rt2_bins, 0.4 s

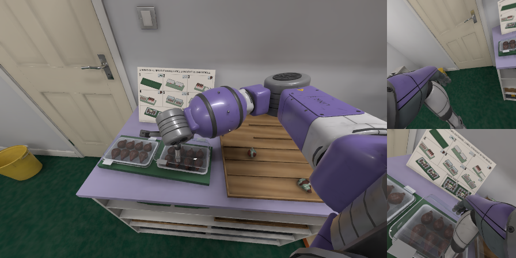R 466 -201 883, 0 0 -100, 72 -70 0, 96, tips 15 -16 120, 20 106 123, 4 107 125, -12 106 122. L 349 471 1112, 0 0 -100, -100 0 0, 96, tips 15 12 123, 21 -106 124, 4 -106 125, -13 -107 122. Base. Head -34 42. Camera 166 -47 1283, 61 -42 -67, -56 -83 0

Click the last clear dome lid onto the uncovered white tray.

0 129 126 101 128 128 128 7 128 128 128 128 128 128 128 128 128 128 128 128 128 128 128 128 128 128 0 128 128 128 128 128 128 128 128 128 128 128 128 128 128 128 128 128
